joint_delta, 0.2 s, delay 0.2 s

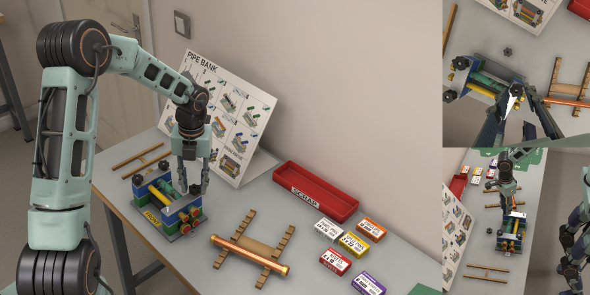R joints -39 34 -28 106 22 45 145, 484 147 126, 0 0 -100, 57 -82 0, 38. Torso joints 426. Base. Camera -140 -493 974, 59 51 -63, 66 -75 0

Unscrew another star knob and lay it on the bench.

R505500506498494501481462 B500500500
